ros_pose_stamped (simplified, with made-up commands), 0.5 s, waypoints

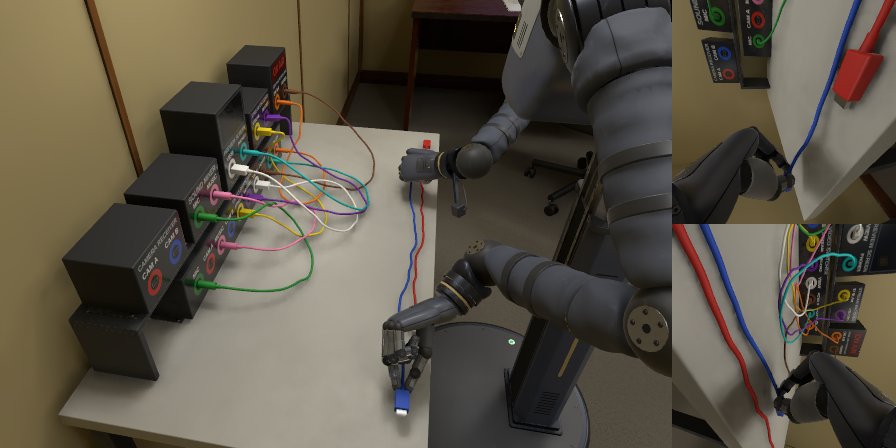R 272 -200 26, 10 -74 -66, 99 9 5, 0, tips 14 39 125, 17 55 126, 6 45 66, -10 42 59, -22 40 53. L 249 390 39, 1 76 -65, -100 -3 -5, 0, tips 14 -38 125, 16 -55 126, 6 -44 67, -10 -42 60, -21 -40 54. Base. Camera 266 829 673, 15 -78 -61, -98 -18 0
right_pose: {position: {x: 0.2715, y: -0.1996, z: 0.0259}, orientation: {x: 0.621, y: 0.667, z: -0.259, w: 0.320}}
right_gripper: {position: 0.0000}
right_thumb: {thumb_x: 0.0139, thumb_y: 0.0393, thumb_z: 0.1248}
right_index: {index_x: 0.0166, index_y: 0.0549, index_z: 0.1265}
right_middle: {middle_x: 0.0063, middle_y: 0.0446, middle_z: 0.0664}
right_ring: {ring_x: -0.0097, ring_y: 0.0421, ring_z: 0.0588}
right_little: {little_x: -0.0215, little_y: 0.0403, little_z: 0.0533}
left_pose: {position: {x: 0.2489, y: 0.3899, z: 0.0386}, orientation: {x: -0.658, y: 0.628, z: 0.282, w: 0.305}}
left_gripper: {position: 0.0000}
left_thumb: {thumb_x: 0.0145, thumb_y: -0.0379, thumb_z: 0.1249}
left_index: {index_x: 0.0160, index_y: -0.0551, index_z: 0.1263}
left_middle: {middle_x: 0.0063, middle_y: -0.0439, middle_z: 0.0673}
left_ring: {ring_x: -0.0103, ring_y: -0.0416, ring_z: 0.0596}
left_little: {little_x: -0.0213, little_y: -0.0403, little_z: 0.0539}
base: {forward: 0.0000, left: 0.0000, turn_left: 0.000}

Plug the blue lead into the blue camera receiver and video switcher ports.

right_pose: {position: {x: 0.2716, y: -0.1994, z: 0.0291}, orientation: {x: 0.621, y: 0.666, z: -0.259, w: 0.320}}
right_thumb: {thumb_x: 0.0155, thumb_y: 0.0455, thumb_z: 0.1228}
right_index: {index_x: 0.0181, index_y: 0.0457, index_z: 0.1234}
right_middle: {middle_x: 0.0063, middle_y: 0.0436, middle_z: 0.0674}
right_ring: {ring_x: -0.0097, ring_y: 0.0420, ring_z: 0.0599}
right_little: {little_x: -0.0215, little_y: 0.0403, little_z: 0.0544}
left_pose: {position: {x: 0.2488, y: 0.3898, z: 0.0385}, orientation: {x: -0.658, y: 0.628, z: 0.283, w: 0.305}}
left_thumb: {thumb_x: 0.0152, thumb_y: -0.0452, thumb_z: 0.1229}
left_index: {index_x: 0.0170, index_y: -0.0466, index_z: 0.1234}
left_middle: {middle_x: 0.0063, middle_y: -0.0439, middle_z: 0.0666}
left_ring: {ring_x: -0.0101, ring_y: -0.0415, ring_z: 0.0595}
left_little: {little_x: -0.0207, little_y: -0.0403, little_z: 0.0538}
base: {forward: 0.0002, left: 0.0000, turn_left: 0.000}
